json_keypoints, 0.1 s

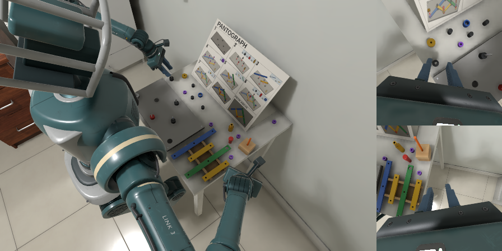R 345 -366 117, 46 20 -86, 42 -91 1, 31. L 416 251 73, 36 -35 -86, -70 -71 -1, 36. Base. Camera 59 -480 928, 26 43 -87, 82 -57 -4
{"right": {"points": [289.2, -390.7, 220.7, 333.8, -343.3, 116.7, 355.2, -389.3, 117.4]}, "left": {"points": [372.0, 293.0, 176.3, 396.1, 231.2, 72.5, 435.3, 270.9, 72.9]}, "base": [0.0, 0.0, 0.000]}

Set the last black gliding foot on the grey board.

{"right": {"points": [289.2, -390.8, 220.6, 333.8, -343.4, 116.6, 355.2, -389.3, 117.2]}, "left": {"points": [373.9, 297.1, 175.5, 398.1, 235.8, 71.4, 437.3, 275.6, 72.1]}, "base": [-0.2, 0.1, 0.000]}
